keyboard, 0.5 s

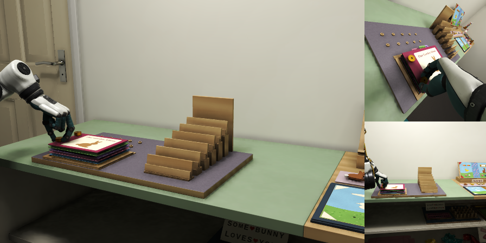R -385 323 1199, -1 100 1, 100 1 3, 14, tips 16 33 123, 23 61 124, 6 63 124, -10 40 59, -21 40 53. Base. Camera 400, 0 23 97, 100 1 0

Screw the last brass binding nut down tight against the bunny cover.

> d1 e31 x14 index 1 0 1 middle 1 -2 0 ring -1 1 -1 little 0 1 -1
